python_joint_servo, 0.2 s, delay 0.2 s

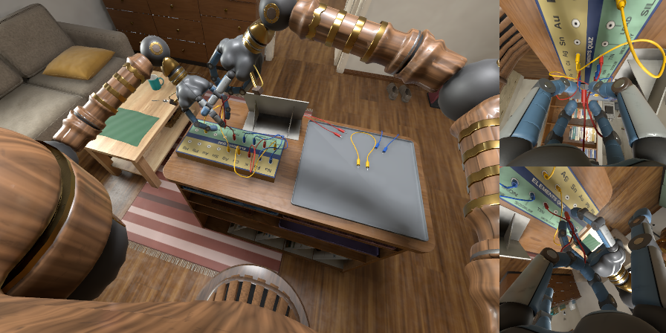R joints 9 91 -83 91 97 -62 -9, 632 297 302, 0 57 -82, -1 82 57, 0, tips 0 -9 165, 123 0 175, 0 6 166, -116 0 177. L joints 73 63 -76 105 104 -93 -101, 602 306 176, -6 -66 -75, 66 54 -52, 39, tips 0 29 179, 29 0 179, 0 -30 179, -31 0 179. Torso joints 291. Base. Camera 105 26 723, 52 17 -83, 31 -95 0
right.servo_j([0.152, 1.596, -1.448, 1.580, 1.686, -1.085, -0.164])
right.gripper.move(0.000)
right.move_thumb(0.000, -0.009, 0.165)
right.move_index(0.123, 0.000, 0.175)
right.move_middle(0.000, 0.006, 0.166)
right.move_ring(-0.116, 0.000, 0.177)
left.servo_j([1.275, 1.095, -1.319, 1.826, 1.819, -1.615, -1.770])
left.gripper.move(0.039)
left.move_thumb(0.000, 0.029, 0.179)
left.move_index(0.029, 0.000, 0.179)
left.move_middle(0.000, -0.030, 0.179)
left.move_ring(-0.031, 0.000, 0.179)
torso.move(0.291)
base.move(0.000, 0.000, 0.000)

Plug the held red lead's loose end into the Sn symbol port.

right.move_thumb(0.000, 0.000, 0.158)
right.move_index(0.130, 0.000, 0.170)
right.move_middle(0.000, -0.006, 0.157)
left.servo_j([1.251, 1.090, -1.319, 1.824, 1.825, -1.615, -1.738])
left.gripper.move(0.021)
left.move_thumb(0.000, 0.019, 0.178)
left.move_index(0.018, 0.000, 0.179)
left.move_middle(0.000, -0.020, 0.178)
left.move_ring(-0.020, 0.000, 0.179)
